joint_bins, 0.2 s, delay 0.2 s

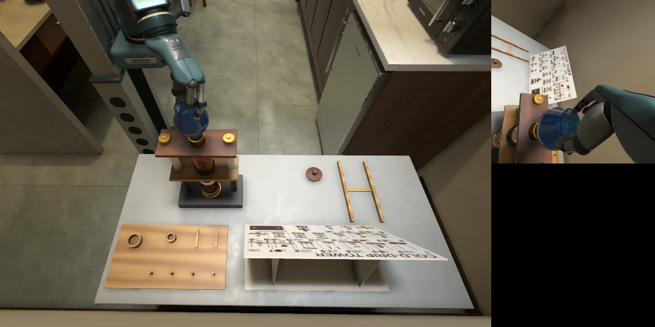R joints 65 14 97 31 -20, 309 -520 425, -17 -13 -98, 66 -75 -1, 31, tips 15 15 124, 15 78 125, 6 44 62. Torso joints 637. Base. Camera 426 -889 787, 1 53 -85, 100 -2 -1

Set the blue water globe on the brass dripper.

128 129 129 126 128 42 128 128 128 128 128 128 128 128 128 128 128 128 128
